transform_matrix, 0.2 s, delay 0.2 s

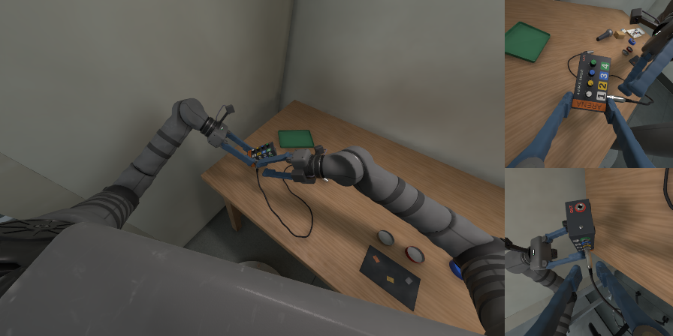R 425 59 963, 17 83 -53, -13 -51 -85, 28. L 490 129 934, 1 -79 -62, -93 -23 28, 59. Camera 91 18 1417, 57 14 -81, 24 -97 0
right matrix: 0.978 -0.125 0.169 0.425 -0.210 -0.514 0.832 0.059 -0.017 -0.848 -0.529 0.963; gripper: 0.028
left matrix: 0.361 -0.932 0.012 0.490 -0.572 -0.231 -0.787 0.129 0.737 0.277 -0.617 0.934; gripper: 0.059

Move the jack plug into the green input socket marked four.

right matrix: 0.978 -0.125 0.170 0.429 -0.210 -0.514 0.831 0.081 -0.016 -0.848 -0.529 0.948
left matrix: 0.361 -0.933 0.012 0.490 -0.568 -0.230 -0.790 0.129 0.739 0.278 -0.613 0.935; gripper: 0.049
